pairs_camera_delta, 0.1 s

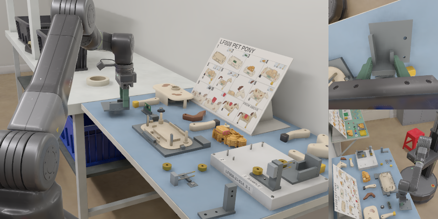R -154 -30 1443, -3 94 35, -30 -35 89, 47. Base. Camera 545, 3 -93 -36

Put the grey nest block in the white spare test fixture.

position x=+2 y=-10 z=-5 rotation rx=+0.0 ry=+0.0 rz=+0.0 grip=-11 | base forward=+0 left=+0 turn_left=+0.0
